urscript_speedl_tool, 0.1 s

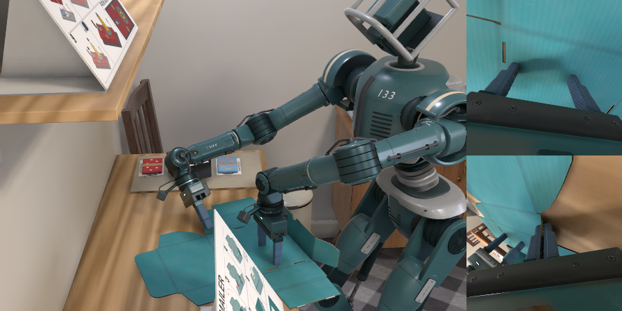R -88 866 1404, 41 78 -48, -30 61 73, 3. L 80 875 1285, -1 100 0, -36 0 93, 84. Base. Camera 1670, -1 42 91, 100 2 0

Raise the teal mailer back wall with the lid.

speedl(in_tool([0.000, 0.000, 0.000, 0.00, 0.00, 0.00]), a=5) # right
rq_move(255) # right
speedl(in_tool([0.000, 0.000, 0.000, 0.00, 0.00, 0.00]), a=5) # left
rq_move(60) # left
set_base([0.000, 0.000, 0.00])
